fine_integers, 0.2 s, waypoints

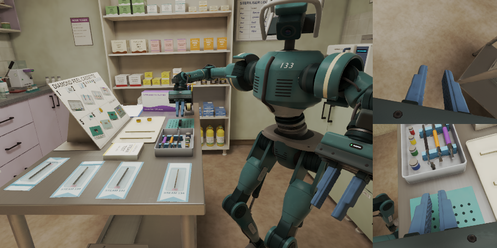R 375 -295 80, 42 60 -68, 82 -57 0, 12. L 516 436 110, 64 -3 -77, -6 -100 -1, 24. Base. Camera 875 575 367, -50 -81 -32, -85 53 -3
37499,-29509,7982,-22878,-11944,-10017,1159,51562,43585,10962,29419,-924,10679,2390,0,0,0

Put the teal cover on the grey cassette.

32635,-37224,6352,-22488,-11867,-10555,1159,51603,43597,10907,29539,-965,10659,2390,-3,-9,-3
